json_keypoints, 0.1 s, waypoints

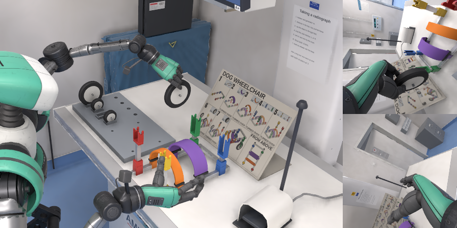R 510 -249 344, 59 80 11, 80 -56 -21, 96, tips 15 -12 123, 21 106 124, 4 106 125, -13 107 122, -28 104 102. L 622 319 292, 60 27 -75, -41 91 0, 6, tips 15 -31 124, 16 -61 125, 6 -44 63, -10 -42 56, -22 -42 51. Base. Camera 276 -1116 1066, 19 83 -52, 98 -19 5
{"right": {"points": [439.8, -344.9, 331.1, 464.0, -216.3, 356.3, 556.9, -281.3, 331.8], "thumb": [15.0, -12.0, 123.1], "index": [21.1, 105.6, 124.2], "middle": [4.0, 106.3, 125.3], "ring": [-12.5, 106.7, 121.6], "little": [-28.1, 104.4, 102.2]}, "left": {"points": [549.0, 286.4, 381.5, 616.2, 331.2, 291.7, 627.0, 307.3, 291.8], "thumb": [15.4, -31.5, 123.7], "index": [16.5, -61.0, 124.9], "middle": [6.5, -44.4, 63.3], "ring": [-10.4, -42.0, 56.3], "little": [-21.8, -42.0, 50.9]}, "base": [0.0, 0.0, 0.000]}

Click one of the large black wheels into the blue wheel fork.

{"right": {"points": [439.7, -345.1, 331.1, 463.7, -216.5, 356.4, 556.7, -281.3, 331.9]}, "left": {"points": [608.4, 208.4, 384.8, 678.8, 250.6, 296.7, 687.1, 232.4, 296.9], "thumb": [16.7, -45.8, 119.1], "index": [18.5, -45.5, 119.4], "middle": [6.5, -44.5, 63.2], "ring": [-10.6, -42.2, 56.2], "little": [-21.3, -42.1, 50.7]}, "base": [0.3, 0.1, -0.001]}
